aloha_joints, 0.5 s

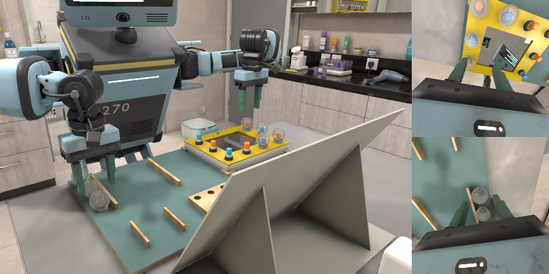R joints 135 48 -101 109 99 -87 55, 490 -229 81, 0 0 -100, 9 -100 0, 57. L joints 126 70 -75 129 105 -104 66, 382 309 145, 0 0 -100, 9 -100 0, 57. Torso joints 355. Base. Camera 1111 -360 420, -77 52 -37, 56 83 0
[2.201, 1.219, -1.302, 2.246, 1.828, -1.824, 1.153, 0.52, 2.356, 0.841, -1.758, 1.909, 1.725, -1.514, 0.958, 0.51, 0.355, 0.000, 0.000, 0.000]

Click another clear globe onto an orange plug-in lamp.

[2.187, 0.868, -1.345, 1.928, 1.727, -1.818, 1.174, 0.52, 2.353, 0.841, -1.758, 1.909, 1.724, -1.512, 0.958, 0.51, 0.357, 0.000, 0.000, 0.000]
